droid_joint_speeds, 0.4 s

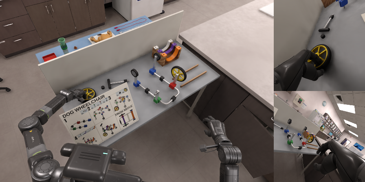R joints -15 60 45 121 75 -61 1, 410 -440 324, 46 8 -88, 87 16 47, 33, tips 15 23 124, 24 71 126, 6 71 125, -10 41 66, -21 39 60. L joints 62 49 -79 60 78 -35 2, 602 395 28, 0 0 -100, -99 16 0, 11, tips 15 -34 124, 24 -59 126, 6 -60 125, -10 -41 58, -21 -40 53. Torso joints 389. Base. Camera -59 -124 1179, 59 9 -81, 19 -98 3

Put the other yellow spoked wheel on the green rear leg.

[0.00, 0.00, 0.00, 0.00, 0.00, 0.00, 0.00, 0.66, 0.000, 0.000, 0.000, 0.000, 0.000, 0.000, 0.000, 0.000, 0.000, 0.000, 0.000, 0.000, 0.000, 0.000, 0.000, 0.32, 0.11, -0.13, 0.31, -0.21, -0.24, 0.09, 1.00, 0.000, 0.000, 0.000, -0.002, 0.002, -0.002, 0.000, 0.000, 0.000, -0.002, -0.005, -0.006, -0.001, -0.003, -0.006, 0.000, 0.000, 0.000, 0.000]
